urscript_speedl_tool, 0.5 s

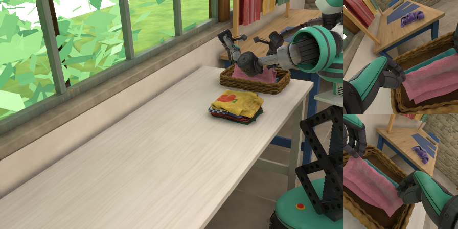R 489 764 2035, -13 99 5, 32 0 95, 0, tips 13 44 122, 19 58 125, 3 60 126, -12 52 122, -27 53 110. L 331 764 2131, 13 99 -5, -42 1 -91, 0, tips 19 -45 122, 21 -59 126, 4 -53 124, -12 -50 122, -28 -52 109. Base. Camera 880, -3 45 89, 100 7 0

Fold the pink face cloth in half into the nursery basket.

speedl(in_tool([-0.002, -0.011, -0.003, 0.00, 0.00, -0.01]), a=5) # right
rq_move(255) # right
set_thumb([0.000, 0.000, 0.000]) # right
set_index([0.000, 0.000, 0.000]) # right
set_middle([0.000, 0.000, 0.000]) # right
set_ring([0.000, 0.000, 0.000]) # right
set_little([0.000, 0.000, 0.000]) # right
speedl(in_tool([0.001, 0.015, -0.002, 0.00, 0.00, -0.02]), a=5) # left
rq_move(255) # left
set_thumb([0.000, 0.000, 0.000]) # left
set_index([0.000, 0.000, 0.000]) # left
set_middle([0.000, 0.000, 0.000]) # left
set_ring([0.000, 0.000, 0.000]) # left
set_little([0.000, 0.000, 0.000]) # left
set_base([0.000, 0.000, 0.000])
